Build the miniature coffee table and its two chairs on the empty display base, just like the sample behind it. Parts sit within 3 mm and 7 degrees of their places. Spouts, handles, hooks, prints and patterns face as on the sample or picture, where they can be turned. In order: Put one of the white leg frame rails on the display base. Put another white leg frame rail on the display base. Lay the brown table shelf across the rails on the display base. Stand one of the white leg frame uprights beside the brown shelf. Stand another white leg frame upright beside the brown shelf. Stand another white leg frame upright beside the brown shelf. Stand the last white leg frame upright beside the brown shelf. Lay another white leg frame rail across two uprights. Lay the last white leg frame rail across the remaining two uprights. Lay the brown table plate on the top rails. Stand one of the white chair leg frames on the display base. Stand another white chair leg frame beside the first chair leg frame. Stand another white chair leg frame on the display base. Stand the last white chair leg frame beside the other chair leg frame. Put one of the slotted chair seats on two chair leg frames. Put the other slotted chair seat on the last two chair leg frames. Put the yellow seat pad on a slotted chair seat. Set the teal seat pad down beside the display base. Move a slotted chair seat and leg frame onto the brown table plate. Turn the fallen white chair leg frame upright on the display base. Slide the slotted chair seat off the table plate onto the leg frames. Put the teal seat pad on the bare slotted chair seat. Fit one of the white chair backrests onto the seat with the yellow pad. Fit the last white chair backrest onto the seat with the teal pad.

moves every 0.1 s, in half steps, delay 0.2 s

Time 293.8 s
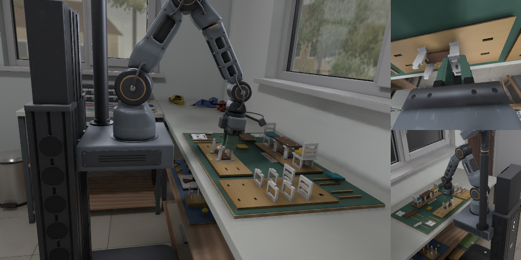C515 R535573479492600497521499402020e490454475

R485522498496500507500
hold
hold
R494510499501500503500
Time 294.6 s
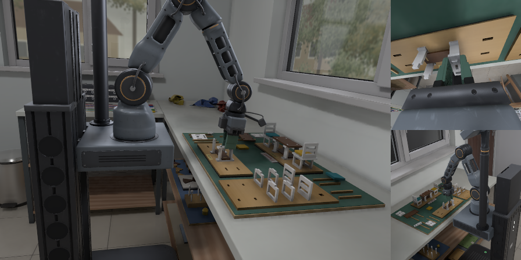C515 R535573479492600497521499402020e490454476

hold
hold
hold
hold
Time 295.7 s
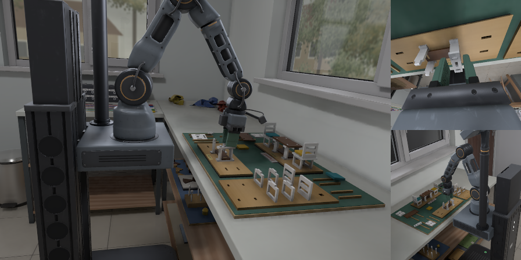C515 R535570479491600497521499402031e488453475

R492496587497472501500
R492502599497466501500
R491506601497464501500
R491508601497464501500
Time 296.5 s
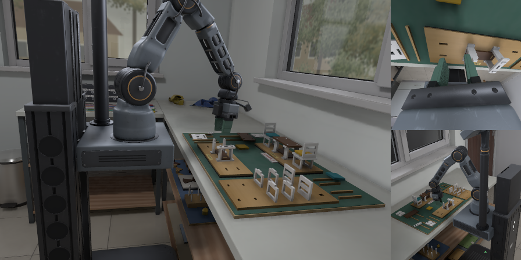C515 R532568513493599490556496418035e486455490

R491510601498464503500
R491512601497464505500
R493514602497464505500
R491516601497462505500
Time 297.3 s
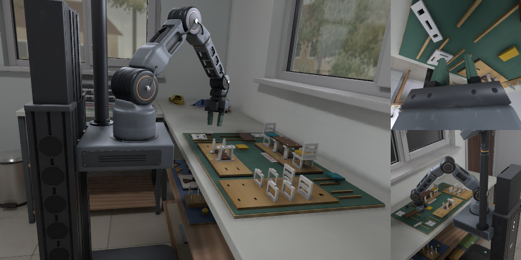C515 R528572556495598481591497459035e489469516

R497526537500490500500
R498516515
hold
hold
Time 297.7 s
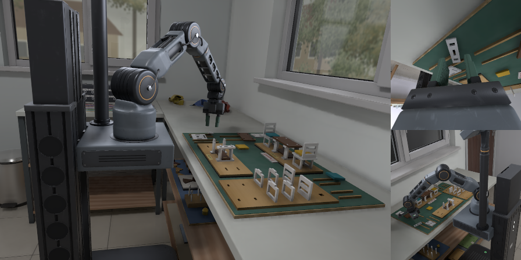C515 R526578571496598478597498474035e490479525

hold
hold
R501512498504500500500
R501524498507500500500
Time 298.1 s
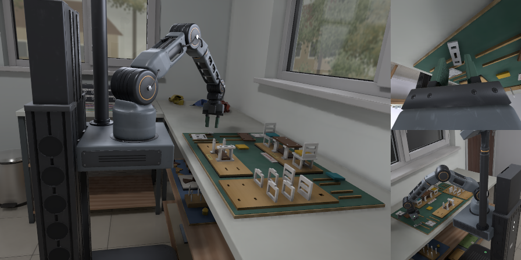C515 R526579572496598479597498474035e490480526

R501530498
R500528500502500501465
R500520500500500500500
R500512500
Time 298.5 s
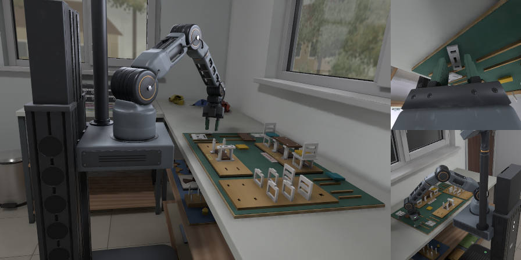C515 R526583571496598482597499474035e491481526

R499506502
hold
hold
hold
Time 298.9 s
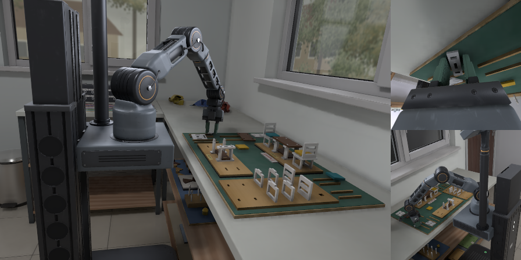C515 R526586571496598482597499474025e491483527

hold
hold
R500484496
R501468489501504498500
R503456467502516497500
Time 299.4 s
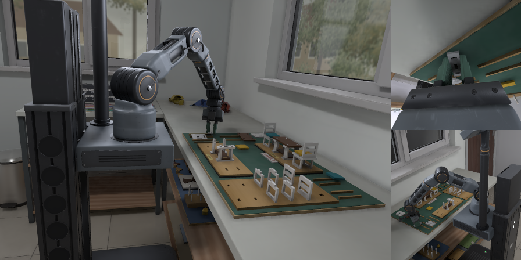C515 R526586571496598482597499474020e491483527

R501452445503528495500
R501456429505534496500
R503466423506534494500
R505476420504536493500
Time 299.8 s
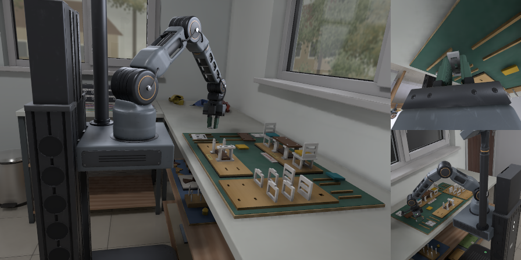C515 R527577563497599485592497461020e490474521

R504480417503536495500
R504484417505536496500
R504486417505536496500
R504488417505536496500
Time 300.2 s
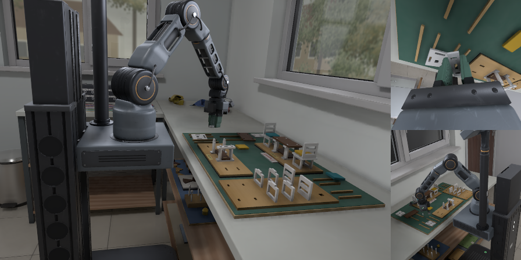C515 R527572546497599489578495438020e488464509

R504488417505536496500
R504490417505536496500
R504492417504536498500
R504496417504536498500
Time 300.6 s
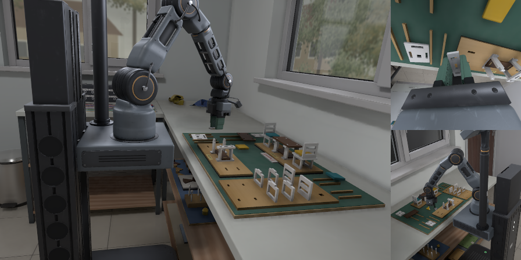C515 R528569528498600494559496419020e485457498

R504496417504534498500
R504498417504534498500
R504500421505532499500
R502502436503522499500
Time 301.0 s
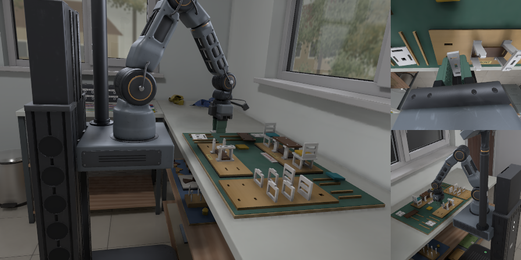C515 R529568510499600498536499407020e483453488

R501504454500512500500
R501502478
hold
R500500500
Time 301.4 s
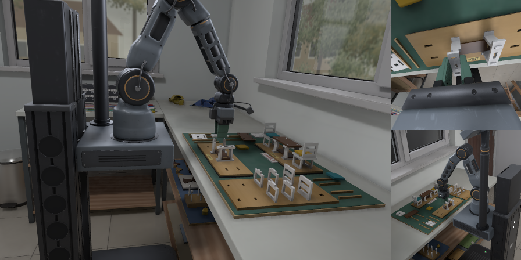C515 R529569498500600500522500402020e482451482

hold
hold
R500506500
R500514500
R500514500
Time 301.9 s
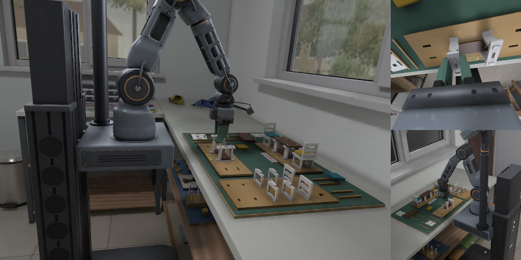C515 R529569498500600500522500402020e482451481

R500512500
R500512500
R498514499
R498514499
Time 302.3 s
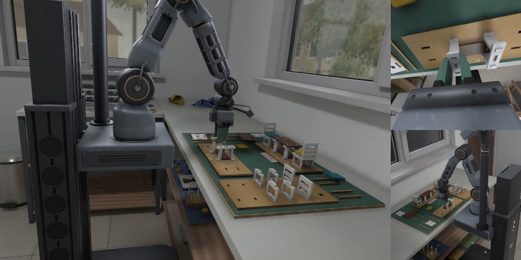C515 R529571498500600500522500403020e484452482

hold
hold
hold
hold
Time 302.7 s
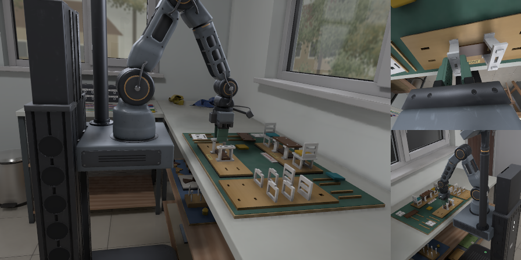C515 R529572498500600500522500403020e485452482

hold
R499510502501500498500
R497514501
R497516501
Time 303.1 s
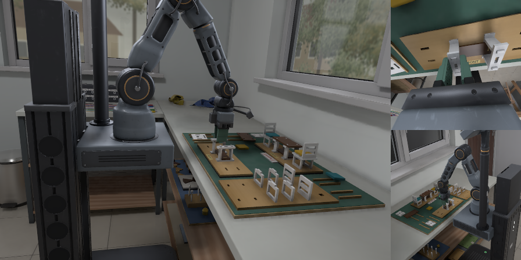C515 R529572498499600500522500402020e485452482

R498518499
hold
hold
hold
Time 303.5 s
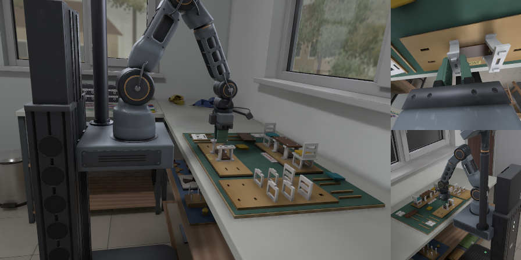C515 R529573498500600501522500402020e486453483

R498506499501500503511
R501502498
R500500500
hold
R500500500
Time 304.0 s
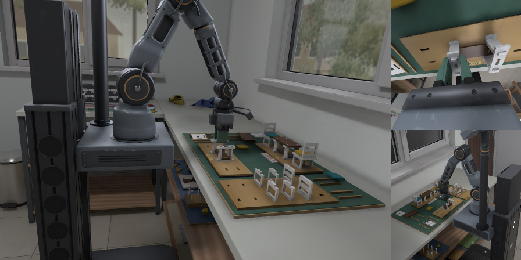C515 R530573498500600501522501402022e486453482

hold
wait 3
R500484500
R502468501498500499539
R507466511498498499500
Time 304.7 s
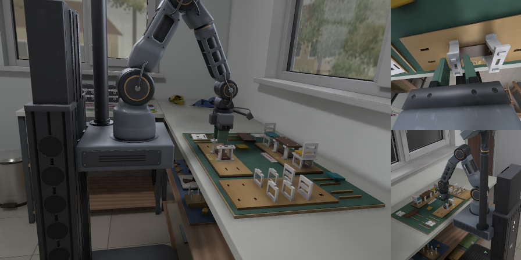C515 R529573498499600501522501402031e486453483

R516478528500492500500
R525490542502480501500
R531498550500470500500
R533502556500464500500
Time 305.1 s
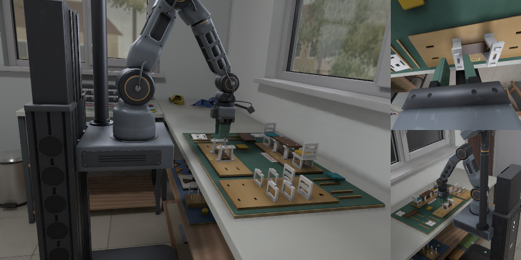C515 R531568500500600500524500403031e482451482

R533504556500462500500
R531506555501462498500
R531506555501462498500
R533506556501462498500
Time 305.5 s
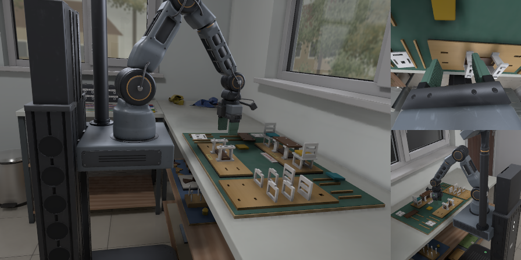C515 R538567512500600500547500412067e487454488

R534506554502462501500
R534508554502462501500
R534508554501462498500
R531508555501462498500
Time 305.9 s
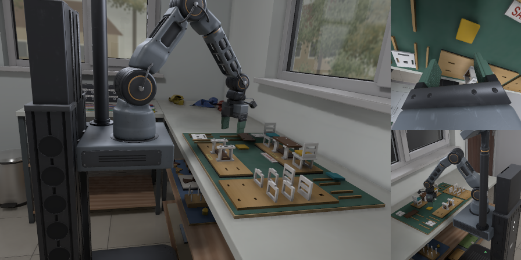C515 R545569523500600500570500429070e493459494

R531508555500464500500
R534510554500464500500
R532512553501462498500
R532512553501462498500
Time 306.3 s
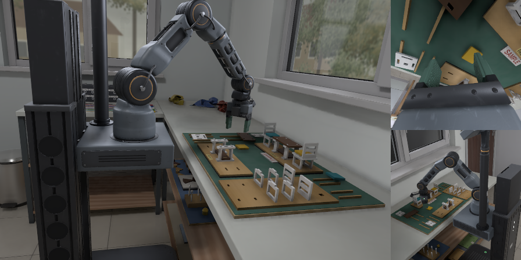C515 R552570535500600500587500451070e498465500

R531514555500462500500
R532516553500462500500
R532518553501462498500
R530520552501464498500
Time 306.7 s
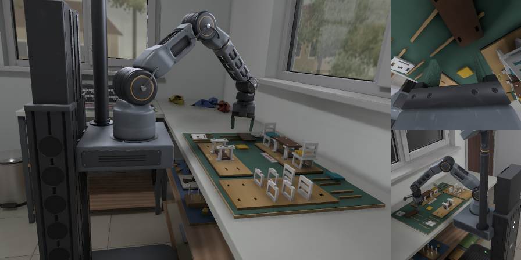C515 R559573546500600500597500477070e503473507

R528524548500466500500
R522528538500476500500
R516528525501486498500
R507518511
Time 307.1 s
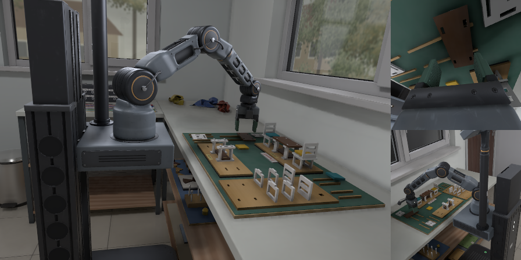C515 R565577557500600500600500504070e507484513

hold
hold
hold
hold
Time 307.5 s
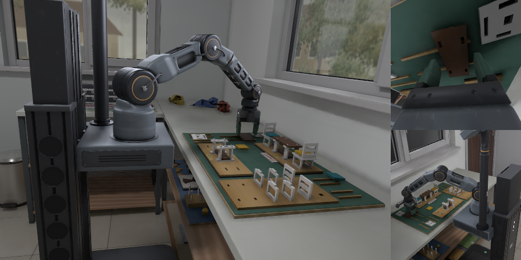C515 R567581561501600500599499511070e509489515

R500508500
R500514500
R500518500
R500516500502500501460
R500512500502500501460
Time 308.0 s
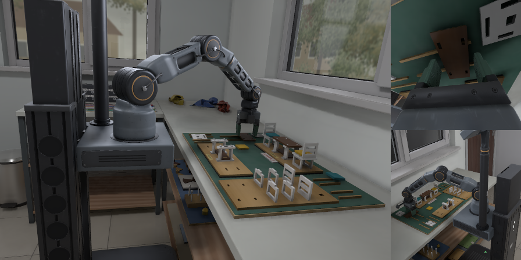C515 R567583561501600500599499510070e509490516

R501508498500500500460
hold
R500500500500500500460
R500500500500500500460
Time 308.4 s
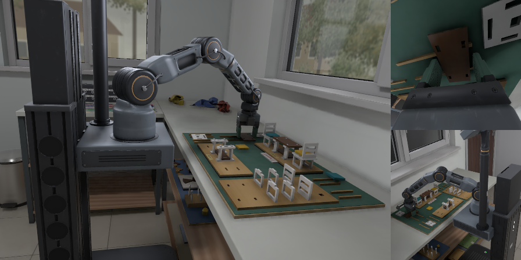C515 R567585561501600501599499510061e510491516

R500500500500500500490
R500500500500500500490
R500500500500500500490
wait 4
R498482496
R494464487
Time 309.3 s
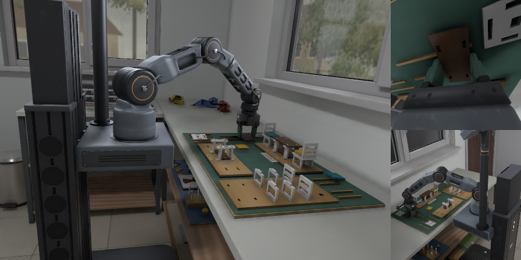C515 R567586561501600501599499510055e510492516

R481448461500498500500
R467446433500496500500
R457450413500496500500
R452460406499496502500
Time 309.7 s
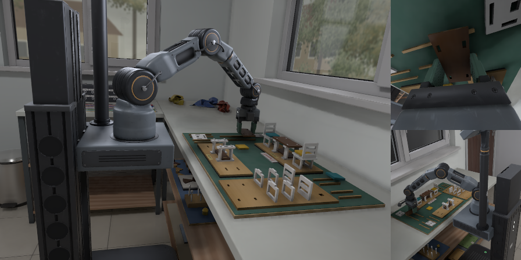C515 R564578555501600501599499511055e508485513

R452470403499496502500
R451478401500496500500
R450482398500496500500
R450484398497496501500
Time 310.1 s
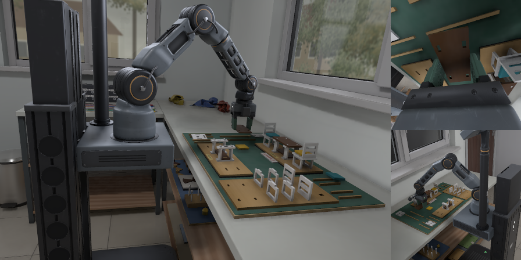C515 R554570535501600501599499514055e500468502

R449488400497494501500
R449490400
R450492398500496500500
R452494399500496500500
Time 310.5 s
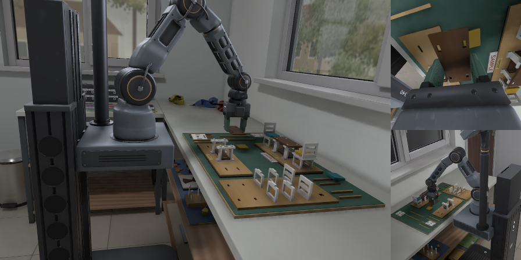C515 R544567514501600501598499518055e491457490

R453498404499496502500
R458502416497496501500
R473510443
R486516471
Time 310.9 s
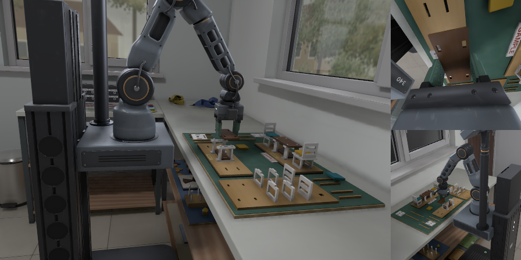C515 R533566493501600501598499520055e482451480

R496514491
hold
hold
hold
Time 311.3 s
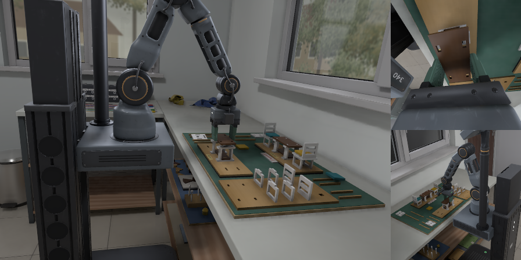C515 R530569488501600500598499521055e481450477

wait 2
R503508499
R503516499502500501500
R500516500
R500510500
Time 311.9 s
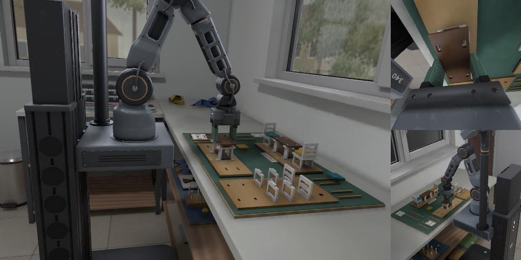C515 R531570488501600501598499521055e483451478

R498510499
R497516501
R496514500
hold
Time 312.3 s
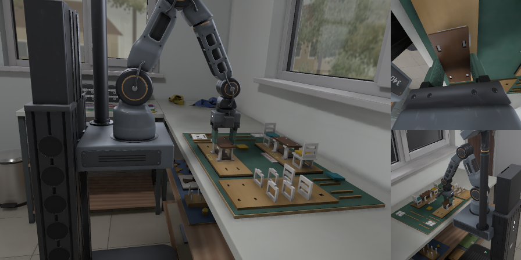C515 R531572488501600501598499521055e484451478

hold
R498504499499500502511
R498502499
R498500499
hold
R500500500
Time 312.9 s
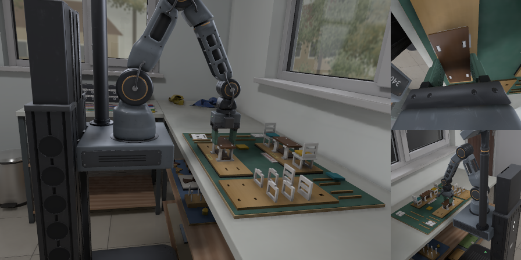C515 R531572488501600500598499521055e485452478

hold
hold
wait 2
R500486500
R502474497500500500460
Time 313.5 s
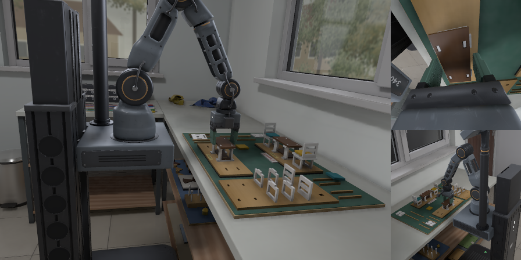C515 R531572488501600500598499521066e485452478

R511476472500500500460
R524486447500500500460
R534496420500500500460
R539498407500500500467
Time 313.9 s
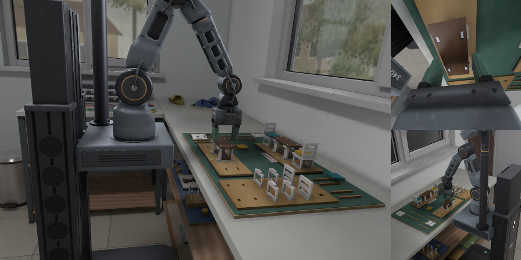C515 R532568484501600500598499521057e482450477

R543502400
R543504400
R543506400
R541508399
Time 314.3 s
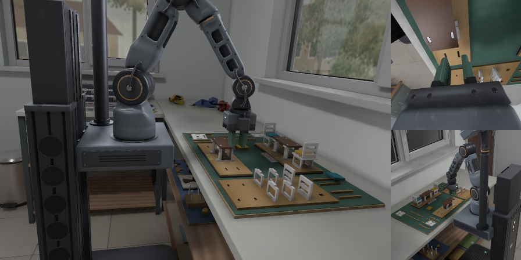C515 R541568464500600501598499521021e486452470

R543512400
R539516407
R530520432
R518520460
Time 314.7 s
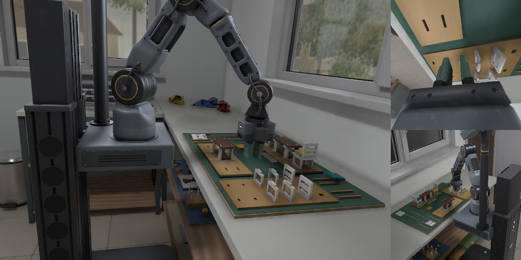C515 R549570443500600501598500521020e493457461

R508514482
hold
hold
hold
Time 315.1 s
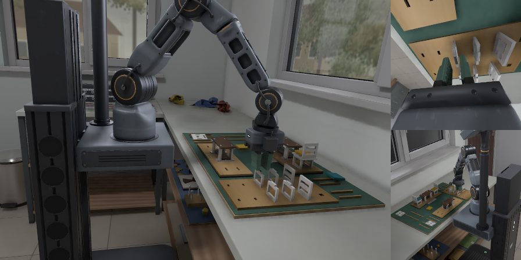C515 R553573435500600500598500521020e498461455

hold
R502514501
R502530501
R500538500
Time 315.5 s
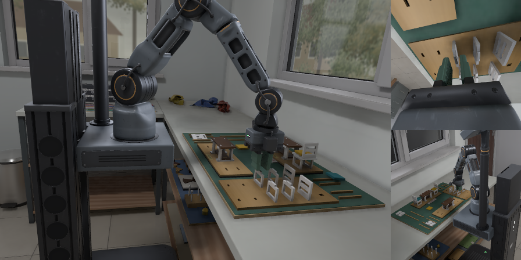C515 R553573435501600500598499521020e498461455

R499532502500500500480
R499524502
R500516500
hold
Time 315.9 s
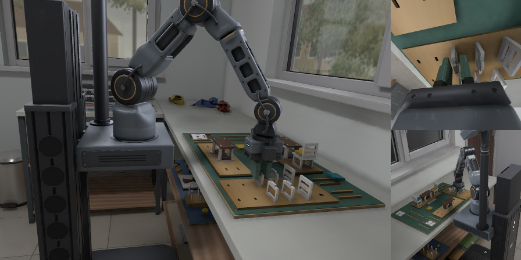C515 R553580436500600500598500521020e502464454

hold
hold
hold
hold
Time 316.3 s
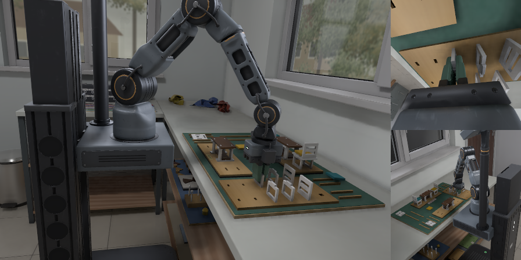C515 R553582435500600500598500521005e503466453

hold
R499484502
R499466506
R490446526
R479436548
R468440572
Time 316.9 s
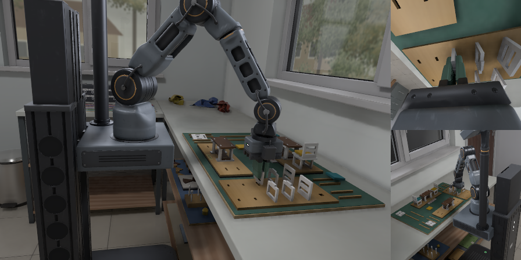C515 R553578436501600500598499521005e501464454

R463452585
R461464593
R461470597
R460476599
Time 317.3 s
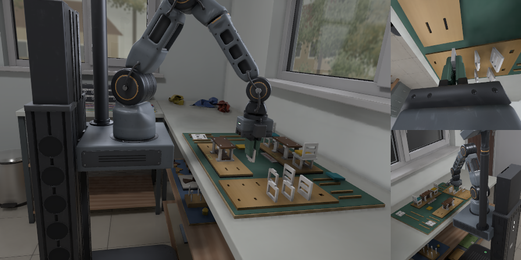C515 R547566450501600500598499521005e490455463

R460480599
R458484598
R458486598
R459488601
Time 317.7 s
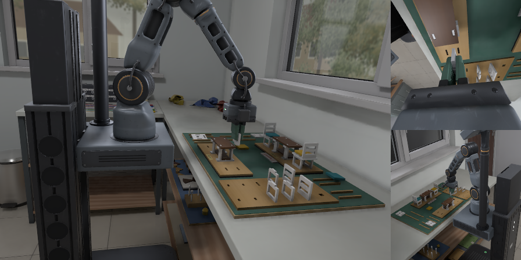C515 R538561471501600500598499521005e480449471

R459490601
R459492601
R459494601
R462498595
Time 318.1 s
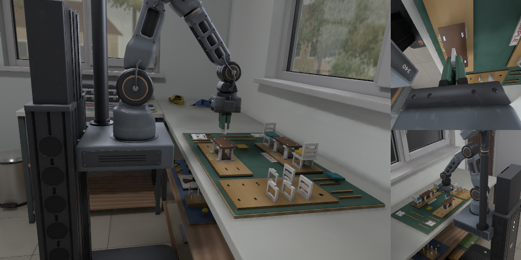C515 R529558492501600500598499521005e472447477

R466504584
R477522556
R489544528503500499500
R498570508
